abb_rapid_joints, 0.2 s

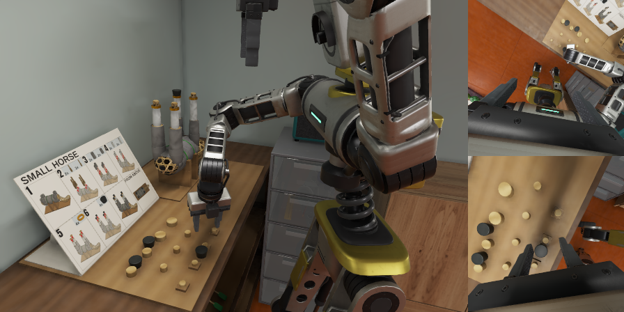R joints 68 27 -98 110 -120 94 159, 356 -111 86, 7 -24 -97, -96 -29 0, 52. L joints 155 22 -100 91 -30 104 -109, 274 56 582, 0 0 -100, 0 -100 0, 110. Torso joints 465. Base. Camera 333 674 648, -6 -92 -40, -100 5 3
T_ROB_R: MoveAbsJ [68.2,27.2,-98.0,109.7,-119.7,93.9,159.1], vmax, fine, tool0;
T_ROB_R: g_MoveTo 51.5;
T_ROB_L: MoveAbsJ [154.5,21.6,-100.3,90.6,-29.8,103.9,-108.8], vmax, fine, tool0;
T_ROB_L: g_MoveTo 110.0;
Set_torso [465.1];
Set_base [0.0,0.0,0.0];

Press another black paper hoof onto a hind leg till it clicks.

T_ROB_R: MoveAbsJ [66.2,22.1,-98.3,102.8,-121.0,91.9,158.0], vmax, fine, tool0;
